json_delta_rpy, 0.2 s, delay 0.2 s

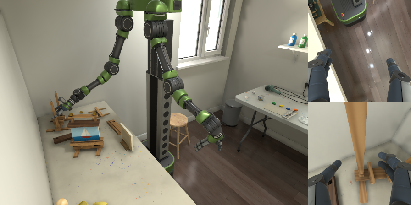R 727 -220 162, 77 -35 -53, -39 -92 3, 88, tips 0 -53 145, 12 52 147, -12 52 147. L 35 735 172, -2 -31 -95, -88 46 -13, 126, tips 0 75 145, 12 -74 147, -12 -74 147. Base. Camera 810 1269 955, -50 -72 -47, -83 56 1

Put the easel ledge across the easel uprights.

{"right": {"position": {"x": -33.3, "y": 15.5, "z": 8.0}, "rotation": {"roll": -1.5, "pitch": 2.4, "yaw": 4.1}}}
